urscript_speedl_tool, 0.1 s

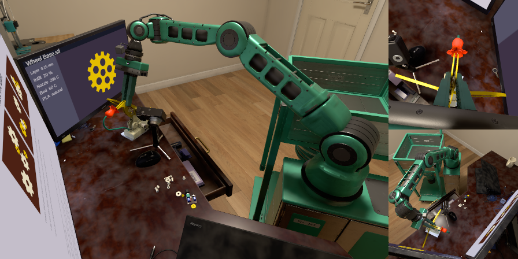R -279 481 817, -24 90 -37, -85 0 53, 13. Camera 651, -1 61 80, 100 1 0

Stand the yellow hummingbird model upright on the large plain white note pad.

speedl(in_tool([-0.006, -0.002, 0.003, 0.00, 0.00, 0.00]), a=5)
rq_move(165)
